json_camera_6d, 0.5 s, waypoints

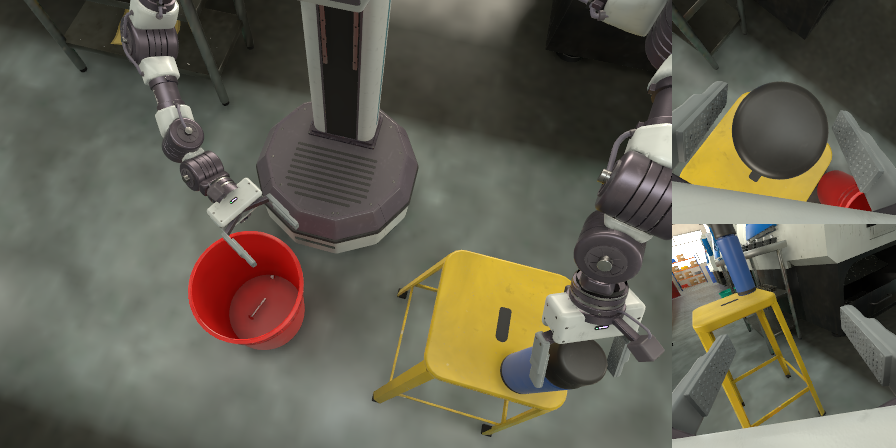R -129 35 953, 70 66 -27, -71 66 -24, 104. L 348 213 684, 9 83 54, -99 13 -3, 104. Camera 1604, -2 -37 -93
{"right": {"position": [-0.129, 0.035, 0.953], "rotation": [-0.017, -0.363, -0.932, -0.714, 0.657, -0.243], "gripper": 0.104}, "left": {"position": [0.348, 0.213, 0.684], "rotation": [0.093, 0.536, -0.839, -0.991, 0.128, -0.028], "gripper": 0.104}}

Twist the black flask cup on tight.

{"right": {"position": [-0.129, 0.035, 0.954], "rotation": [-0.021, -0.365, -0.931, -0.712, 0.659, -0.242], "gripper": 0.104}, "left": {"position": [0.338, 0.127, 0.664], "rotation": [0.093, 0.534, -0.840, -0.991, 0.128, -0.028], "gripper": 0.104}}
